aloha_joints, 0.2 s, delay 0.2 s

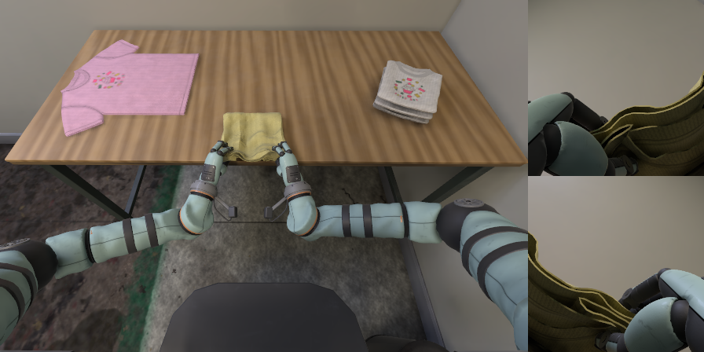R joints 48 33 -86 95 -37 -87 151, 511 -33 44, 83 30 -46, 48 0 87, 3, tips 13 32 104, 18 48 105, 3 47 105. L joints 33 40 -68 99 -56 -67 145, 513 94 46, 83 -32 -46, -48 0 -88, 3, tips 13 -31 104, 17 -45 106, 3 -47 105. Torso joints 247. Base. Head 0 52. Camera 129 0 558, 52 0 -86, 0 -100 0
[0.572, 0.700, -1.192, 1.731, -0.982, -1.166, 2.528, 0.03, 0.013, -0.031, 0.104, 0.017, -0.045, 0.106, 0.003, -0.047, 0.105, 0.836, 0.576, -1.505, 1.662, -0.651, -1.521, 2.633, 0.04, 0.013, 0.032, 0.104, 0.018, 0.048, 0.105, 0.003, 0.047, 0.105, 0.247, 0.000, 0.000, 0.000, 0.000, 0.906]

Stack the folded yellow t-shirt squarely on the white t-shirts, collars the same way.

[0.609, 0.750, -1.139, 1.856, -0.771, -1.111, 2.352, 0.00, 0.016, -0.058, 0.091, 0.016, -0.024, 0.096, 0.004, -0.038, 0.101, 0.895, 0.633, -1.459, 1.790, -0.489, -1.478, 2.514, 0.00, 0.016, 0.057, 0.091, 0.017, 0.030, 0.097, 0.004, 0.039, 0.101, 0.247, 0.000, 0.000, 0.000, -0.002, 0.906]
